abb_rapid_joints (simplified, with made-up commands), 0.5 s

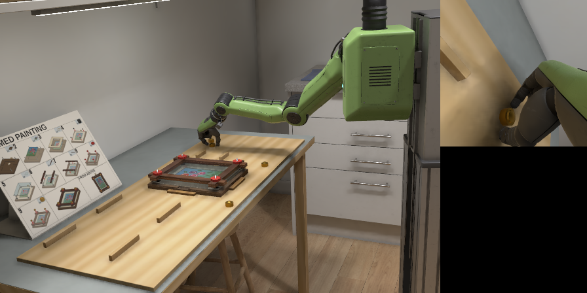R joints 35 30 59 -61 -3, 616 -523 27, -12 -42 -90, 96 -28 0, 20, tips 15 23 124, 16 71 125, 6 44 74, -10 40 66. Torso joints 678. Base. Camera 238 1466 648, 16 -94 -30, -99 -15 -7
MoveAbsJ [35.3,30.1,59.3,-60.7,-2.8], v10, fine, tool0;
g_MoveTo 19.9;
Set_thumb [15.3,22.5,124.4];
Set_index [15.6,71.3,125.2];
Set_middle [5.9,43.6,74.4];
Set_ring [-9.8,40.1,65.9];
Set_torso [677.6];
Set_base [0.0,0.0,0.0];

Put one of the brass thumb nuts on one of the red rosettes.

MoveAbsJ [35.4,30.1,59.1,-60.6,-3.0], v10, fine, tool0;
g_MoveTo 12.0;
Set_thumb [15.3,28.9,124.4];
Set_index [15.6,66.1,125.3];
Set_middle [6.2,43.5,75.0];
Set_ring [-9.8,39.9,66.6];
